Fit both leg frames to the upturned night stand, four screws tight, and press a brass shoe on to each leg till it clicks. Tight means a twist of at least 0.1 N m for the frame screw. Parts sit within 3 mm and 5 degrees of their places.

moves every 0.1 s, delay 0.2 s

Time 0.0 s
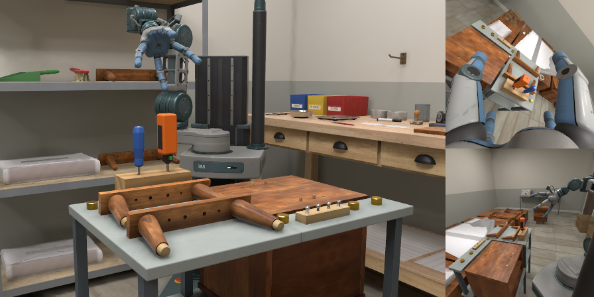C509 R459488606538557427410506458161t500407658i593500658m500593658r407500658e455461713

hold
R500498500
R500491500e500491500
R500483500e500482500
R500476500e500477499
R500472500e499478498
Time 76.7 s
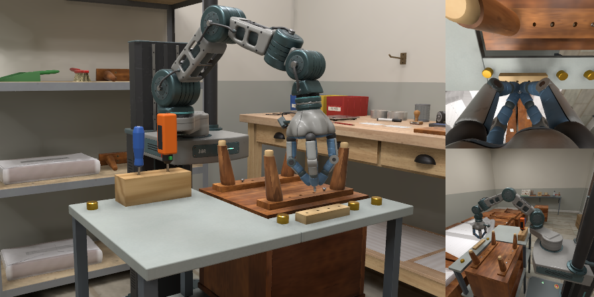C509 R553556520510599489597488480005t500488657i512500657m500512658r488500657e500464572

R483506545504499503500e485489519
R477511537507500506500
R477514528509500509500
R483517517507500508500
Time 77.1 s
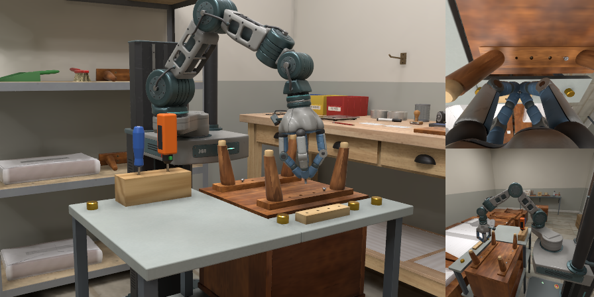C509 R549557540509599491597489480005t500488657i512500657m500512658r488500657e494457583

R489517509504500505500
R494511504
R498504501501500501500
hold
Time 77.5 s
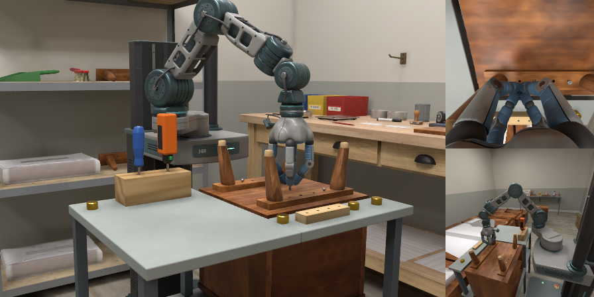C509 R543564547500600499598499479005t500488657i512500657m500512658r488500657e494457583

hold
hold
R501504499
R502509499
R502512500
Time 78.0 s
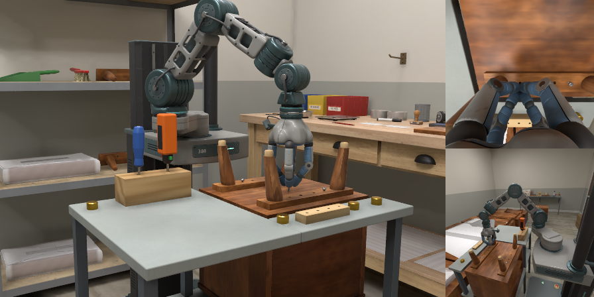C509 R542564547500600500598500479005t500488657i512500657m500512658r488500657e495458582

R501511500
R500511500
R500510500
R500506500
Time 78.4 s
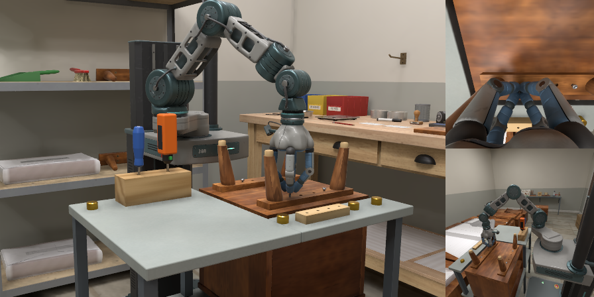C509 R543568546500600500598500479005t500488657i512500657m500512658r488500657e497460581

R500502501
hold
hold
hold
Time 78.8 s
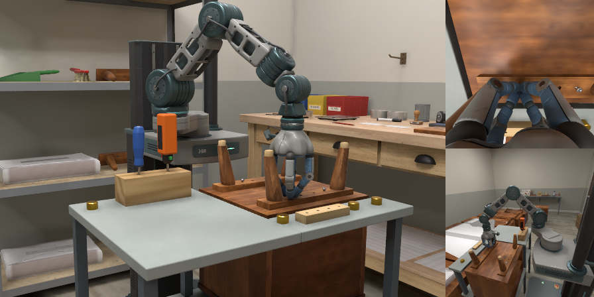C509 R543571546500600500598500479005t500488657i512500657m500512658r488500657e498461580

R500500500t500506497i491500495m500490494r509500495
R500499500t500501500i501500500m500500501r499500500
Rt500498500i502500500m500502500r498500500
R500497500t500496500i504500500m500504500r496500500
